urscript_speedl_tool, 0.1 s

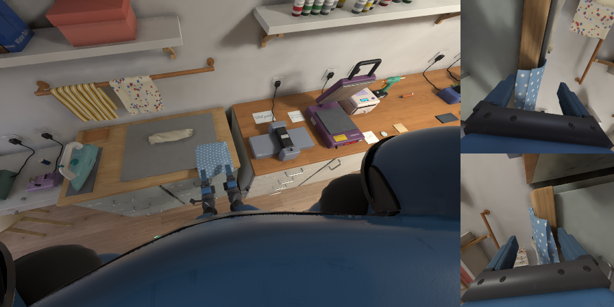R -14 859 352, -23 11 97, 2 99 -10, 79. L -152 858 318, -22 10 97, -3 -99 10, 84. Base. Camera 1718, 0 88 48, 100 0 0

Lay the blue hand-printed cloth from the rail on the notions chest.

speedl(in_tool([0.008, -0.006, -0.023, 0.00, 0.00, 0.00]), a=5) # right
rq_move(57) # right
speedl(in_tool([0.001, 0.004, -0.021, 0.00, 0.00, 0.00]), a=5) # left
rq_move(43) # left
set_base([0.000, 0.000, 0.00])
